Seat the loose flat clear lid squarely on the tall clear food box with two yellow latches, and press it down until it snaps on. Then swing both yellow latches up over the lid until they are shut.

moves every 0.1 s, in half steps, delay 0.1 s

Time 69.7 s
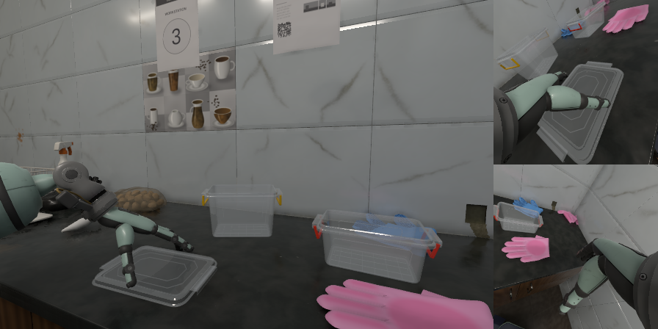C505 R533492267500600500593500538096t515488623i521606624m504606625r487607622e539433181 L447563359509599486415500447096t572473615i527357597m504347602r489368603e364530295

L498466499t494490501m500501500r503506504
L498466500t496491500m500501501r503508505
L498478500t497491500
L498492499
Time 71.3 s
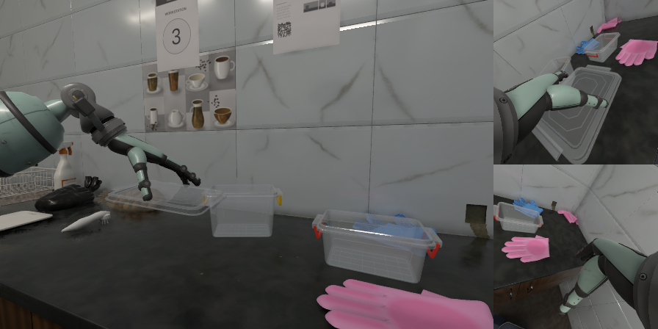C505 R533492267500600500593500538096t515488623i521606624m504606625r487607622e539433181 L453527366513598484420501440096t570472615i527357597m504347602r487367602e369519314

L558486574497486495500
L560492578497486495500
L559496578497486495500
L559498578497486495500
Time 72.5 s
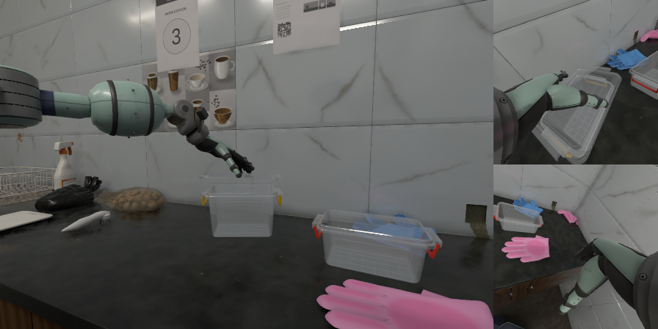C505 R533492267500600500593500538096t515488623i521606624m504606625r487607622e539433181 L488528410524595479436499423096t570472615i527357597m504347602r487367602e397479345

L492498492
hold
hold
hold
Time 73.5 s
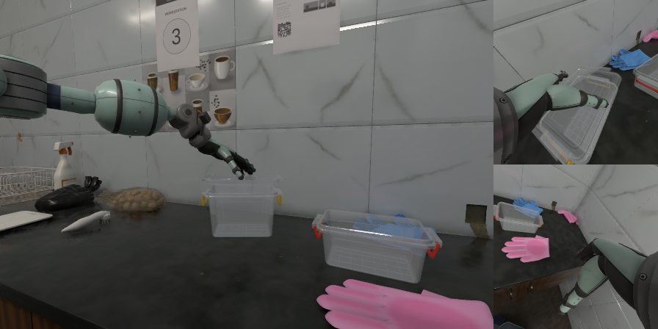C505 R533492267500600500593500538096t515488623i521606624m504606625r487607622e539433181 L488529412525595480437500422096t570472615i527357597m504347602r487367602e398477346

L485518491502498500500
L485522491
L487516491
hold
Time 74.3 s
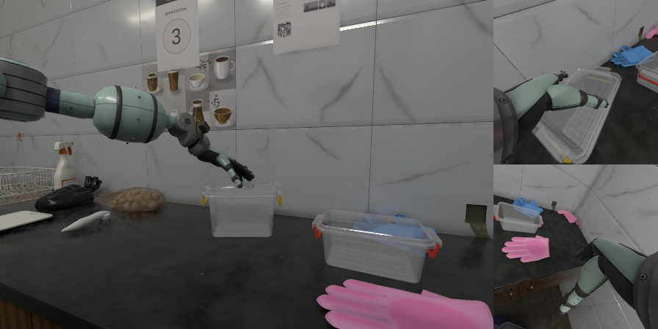C505 R533492267500600500593500538096t515488623i521606624m504606625r487607622e539433181 L488534412525595481438501422096t570472615i527357597m504347602r487367602e398478346

hold
L489492490
L489490490
hold
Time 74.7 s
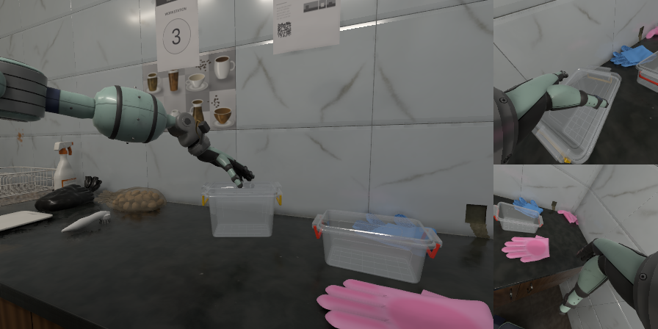C505 R533492267500600500593500538096t515488623i521606624m504606625r487607622e539433181 L487534412525595481438501422096t570472615i527357597m504347602r487367602e398478346

hold
hold
L491498490
L491500490
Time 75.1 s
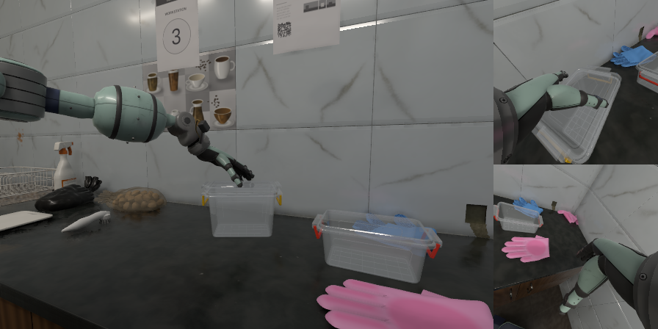C505 R533492267500600500593500538096t515488623i521606624m504606625r487607622e539433181 L487534412525595481438501422096t570472615i527357597m504347602r487367602e398478346

L491502490
L491500490
L491498490
hold
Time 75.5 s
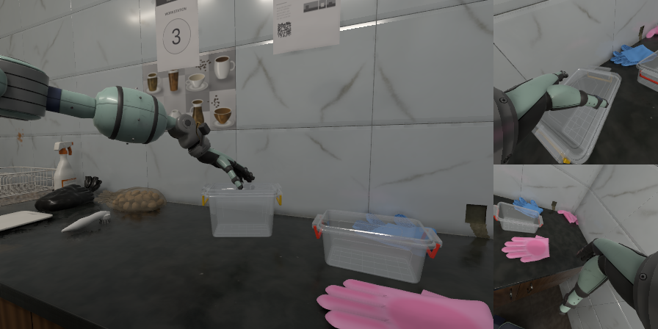C505 R533492267500600500593500538096t515488623i521606624m504606625r487607622e539433181 L488535412525595481438501422096t570472615i527357597m504347602r487367602e398477346

hold
L489494488
hold
hold
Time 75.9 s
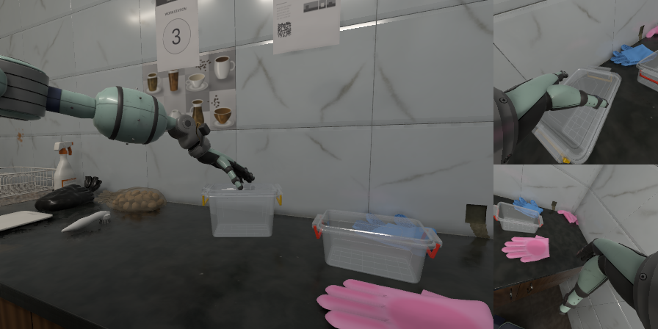C505 R533492267500600500593500538096t515488623i521606624m504606625r487607622e539433181 L488536412525595481438501422096t570472615i527357597m504347602r487367602e398477346

hold
L489492490
hold
hold
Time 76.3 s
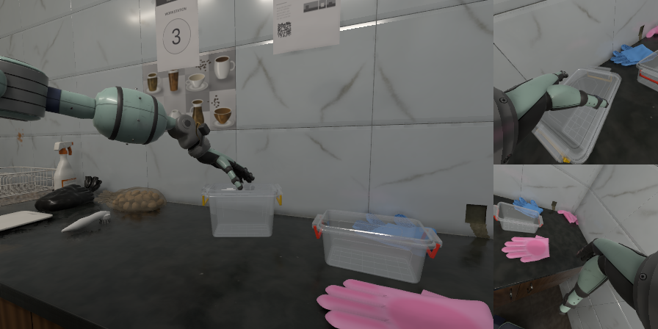C505 R533492267500600500593500538096t515488623i521606624m504606625r487607622e539433181 L487535412525595481438501422096t570472615i527357597m504347602r487367602e398478346

hold
L489494490
L489494490500502500500
hold
hold
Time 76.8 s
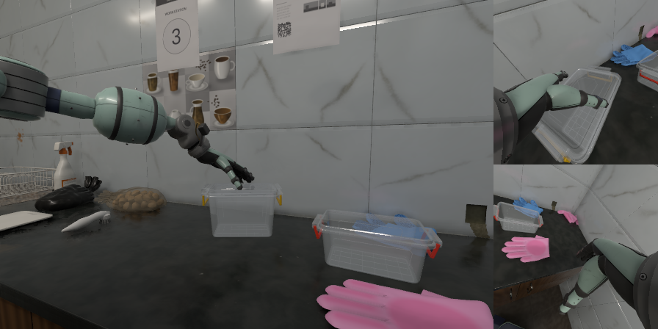C505 R533492267500600500593500538096t515488623i521606624m504606625r487607622e539433181 L487536412525595481437501422096t570472615i527357597m504347602r487367602e398477346

hold
Lt495508503r500500501
Lt502513500r500500501
Lt503513499r500500499
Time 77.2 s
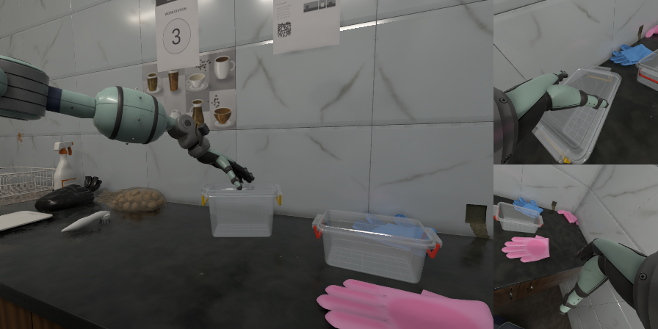C505 R533492267500600500593500538096t515488623i521606624m504606625r487607622e539433181 L487536412525595481437501422096t569473616i527357597m504347602r487367602e398477346

Lt505512497r500500499
Lt500507499
Lt498502501
hold
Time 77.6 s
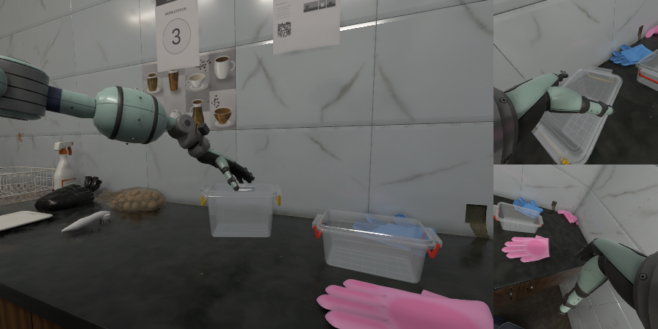C505 R533492267500600500593500538096t515488623i521606624m504606625r487607622e539433181 L487535412525595481437501422096t572488614i527357597m504347602r487367602e398477346

hold
hold
L490494494
L491494498
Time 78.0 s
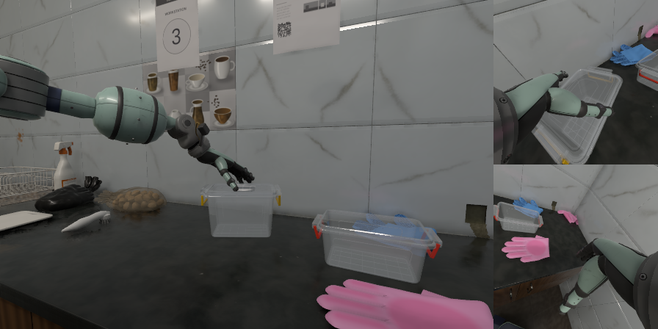C505 R533492267500600500593500538096t515488623i521606624m504606625r487607622e539433181 L487535412525595481437501422096t570488616i527357597m504347602r487367602e398477346

L491488498t503506497
L489482497t506514494
L490472494t507516493
L490462492t506514494
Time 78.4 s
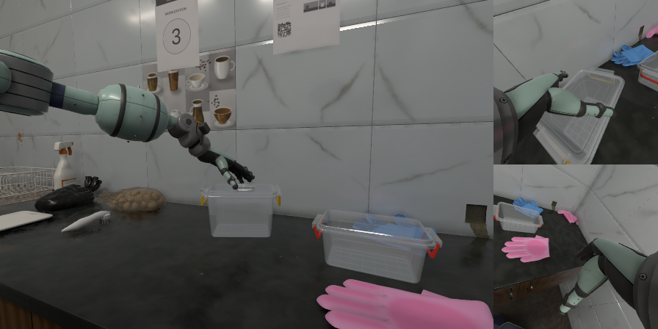C505 R533492267500600500593500538096t515488623i521606624m504606625r487607622e539433181 L487534414525595481437501422096t573494613i527357597m504347602r487367602e399475346

L489448488t503509495
L488444484t502505497
L490458486t501503498
L489482488
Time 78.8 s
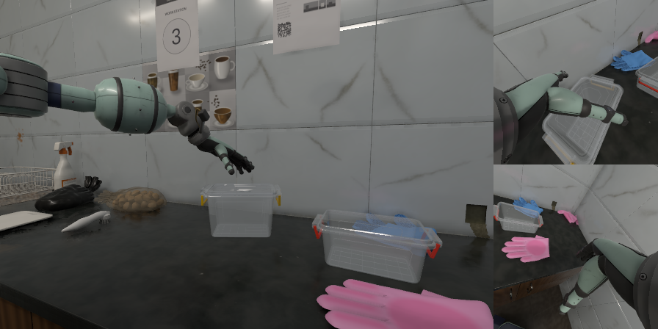C505 R533492267500600500593500538096t515488623i521606624m504606625r487607622e539433181 L487526414525595481437501422096t579508606i527357597m504347602r487367602e398477346

hold
hold
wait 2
Lt503496499
Lt513469495r500499500
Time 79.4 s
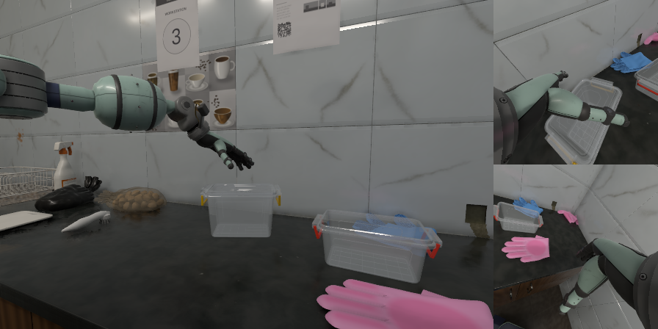C505 R533492267500600500593500538096t515488623i521606624m504606625r487607622e539433181 L487524413525595481437501422096t580510605i527357597m504347602r487367602e398477346

Lt512429483r499499501
Lt486405473r497493499
Lt462420476r497493498
Lt463456487r497492496
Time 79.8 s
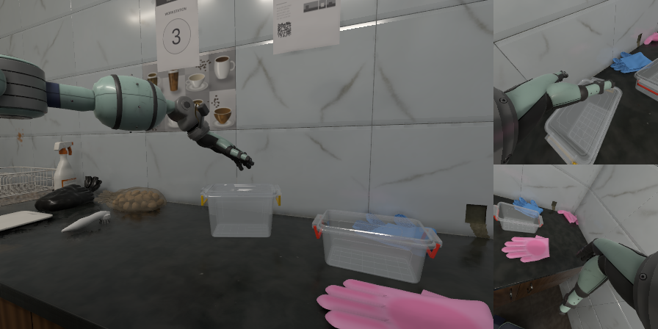C505 R533492267500600500593500538096t515488623i521606624m504606625r487607622e539433181 L487524414525595481437500422074t594441588i527357597m504347602r485363602e398477346

hold
Lt492497501i500501502m500501501
Lt497504506i501509509m500520515r500510509
Lt495512513i502516515m500576522r503555524
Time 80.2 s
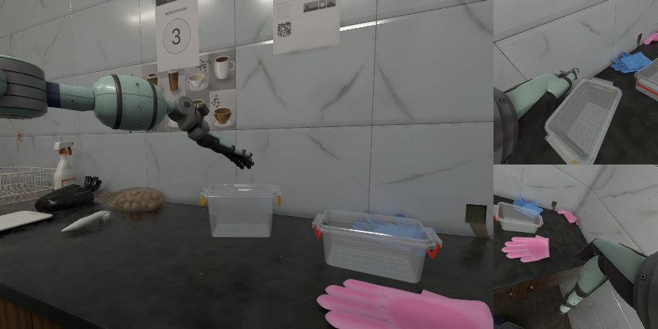C505 R533492267500600500593500538096t515488623i521606624m504606625r487607622e539433181 L487524414525595481437500422031t557397575i527357597m504347602r482355598e398477346

Lt488517515i502526519m501606484r507597498
Lt477518512i502520513m501582447r507588454
Lt482512507m501533448r499546442
Lt491506502i500508504r501509466
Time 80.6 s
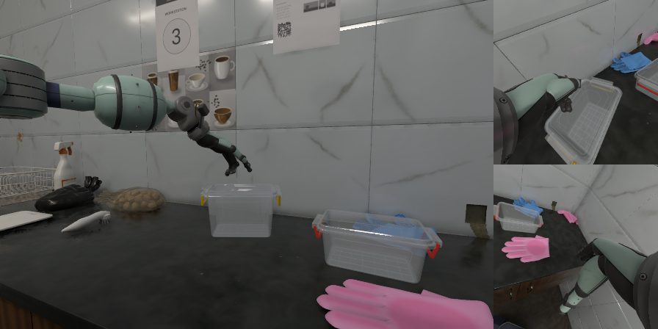C505 R533492267500600500593500538096t515488623i521606624m504606625r487607622e539433181 L487524413525595481437500422000t542414593i529382617m505457592r489454597e398477346

Lt498503501m500500493r501499487
Lt500502500m500499494
L492496483501494504500
L493496473500480510500r500500499
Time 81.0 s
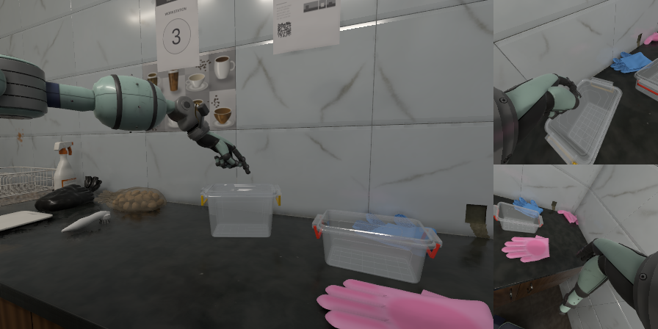C505 R533492267500600500593500538096t515488623i521606624m504606625r487607622e539433181 L487524414525595481437501422000t533421595i529390621m505460567r490462560e398477346

L495494464501472514500
L495494464502468516500
L498496466500468518500
L499496469500468518500
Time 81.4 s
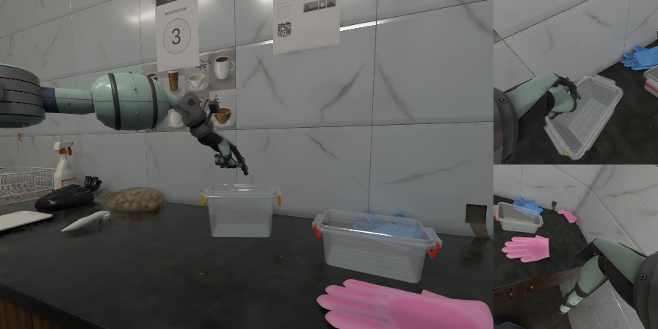C505 R533492267500600500593500538096t515488623i521606624m504606625r487607622e539433181 L488524409519597485453496412000t533422595i529390621m505459564r490462559e397481345

L499498471500468518500
L500498473502468516500
L500498475502470516500
L502500477500470516500
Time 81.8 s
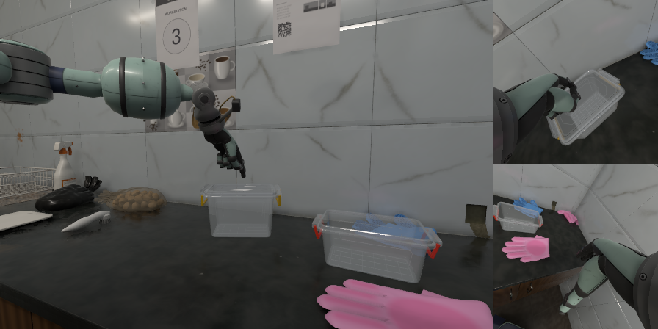C505 R533492267500600500593500538096t515488623i521606624m504606625r487607622e539433181 L489524404509599489476492403000t533422595i529390621m505459564r490462559e401469347

L503506481499474515500
L502516485500480510500
L498524492500488506500
L495528497
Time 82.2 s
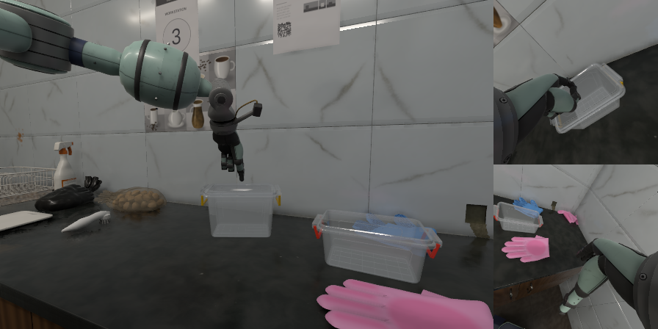C505 R533492267500600500593500538096t515488623i521606624m504606625r487607622e539433181 L491526400500600491495491401000t533422595i529390621m505459564r490462559e411457347

L491528498
L491524498
L489532499
L490538502
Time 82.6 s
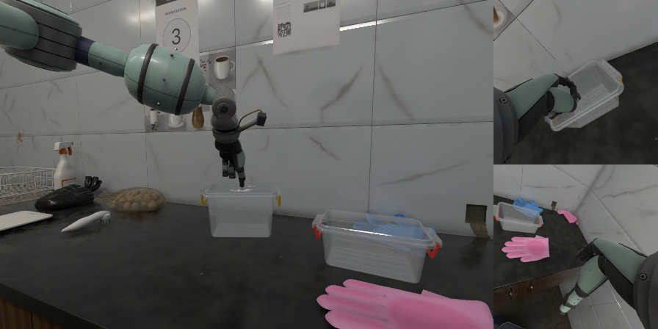C505 R533492267500600500593500538096t515488623i521606624m504606625r487607622e539433181 L492530400500600492497492400000t533422595i528388621m505459564r490462559e413456347

L488540503i502503501
L487540505
Li503504502
L485536506i504505502
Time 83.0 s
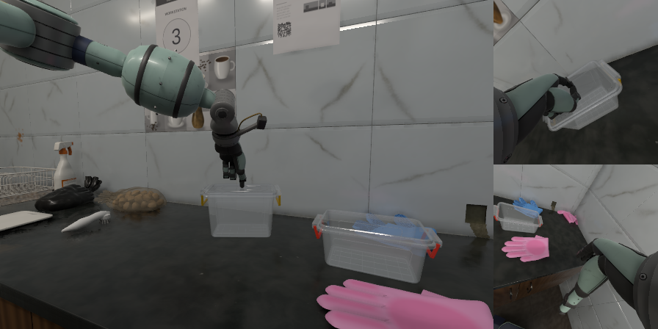C505 R532492266500600500593500538096t515488623i521606624m504606625r487607622e539433181 L492531399502600497497497400000t533422595i526387620m505459564r490462559e414457347

Li504506502
hold
L483520504i505507503
L482500502485500506500
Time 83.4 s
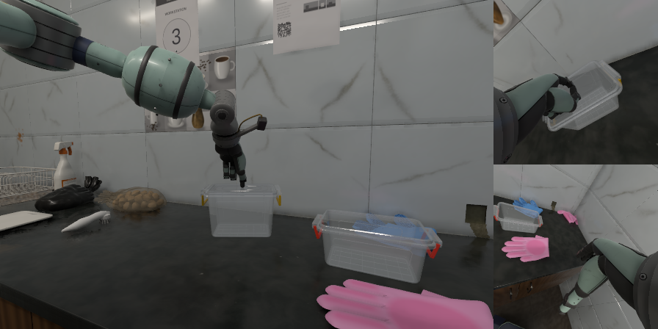C505 R532492266500600500593500538096t515488623i521606624m504606625r487607622e539433181 L492532400502600497497497400000t533422595i527387620m505459564r490462559e414457347

L484484500491500504500i504508503
L480472493501500504500i503507502
L473462482513500503500i501505501
L467460475523500501500i498498499
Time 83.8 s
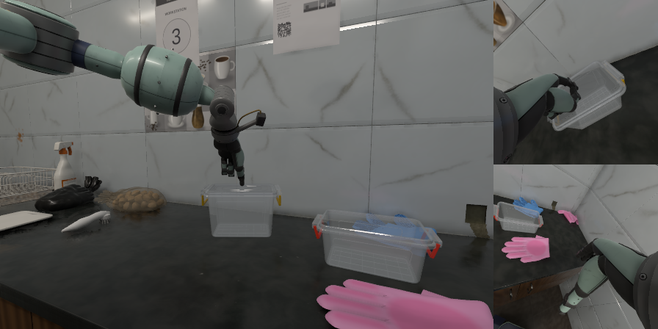C505 R533493268499600500593501538096t515488623i521606624m504606625r487607622e539433181 L491528400500600498498498400000t533422595i532395623m505459564r490462559e411457347

L473470482520500499500i497495499
L482488494
hold
hold
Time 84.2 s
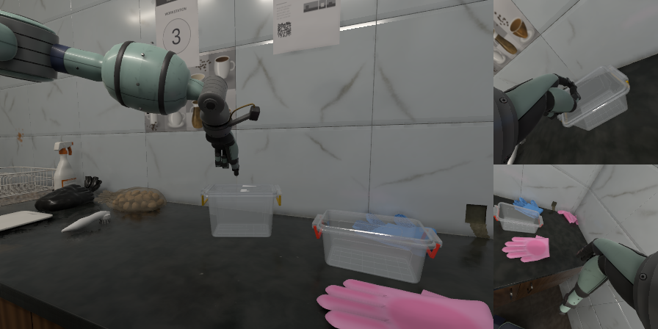C505 R533492267500600500593500538096t515488623i521606624m504606625r487607622e539433181 L488524397500600509498509400000t533422595i529390622m505459564r490462559e404461346

hold
hold
Li494490495
Li495483491
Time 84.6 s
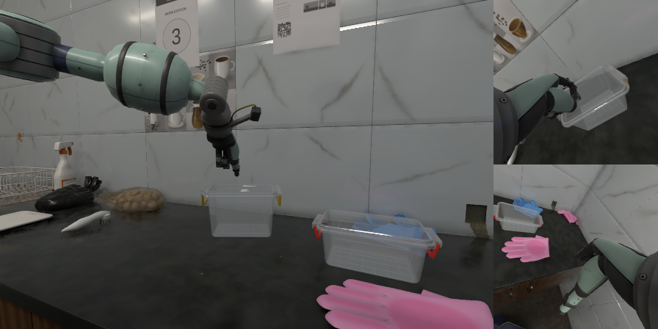C505 R533492267500600500593500538096t515488623i521606624m504606625r487607622e539433181 L488524397500600508498508400000t533422595i529390622m505459564r490462559e404461346

Li498485492
Li501487491
Li501490492
Li501492493
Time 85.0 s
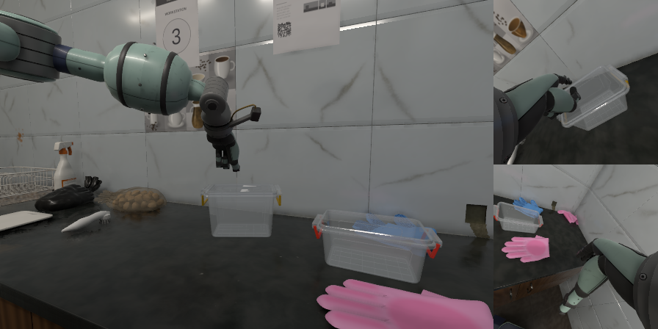C505 R533492267500600500593500538096t515488623i521606624m504606625r487607622e539433181 L488524397500600508498508400000t533422595i525370610m505459564r490462559e404461346

Li501491491
Li501492491
Li501494493
hold
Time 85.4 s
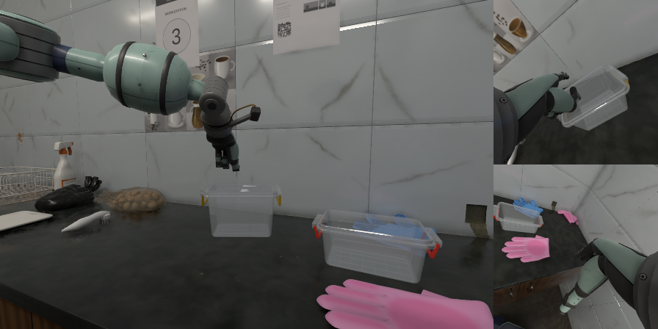C505 R533492267500600500593500538096t515488623i521606624m504606625r487607622e539433181 L488524397500600508498508400000t533422595i526359599m505459564r490462559e404461346

hold
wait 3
L490498500
hold
hold
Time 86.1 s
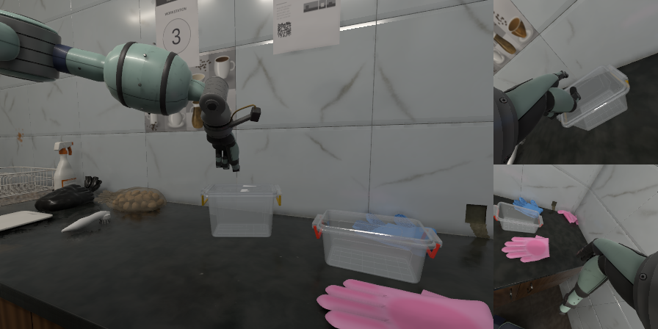C505 R533492267500600500593500538096t515488623i521606624m504606625r487607622e539433181 L488525397500600508498508400000t533422595i527357597m505459564r490462559e405461346

hold
L466506463511498501500e498496499
L448514424521498501500e486484493
L449518412522500499500e490468492
L452510421520502497500e500470494
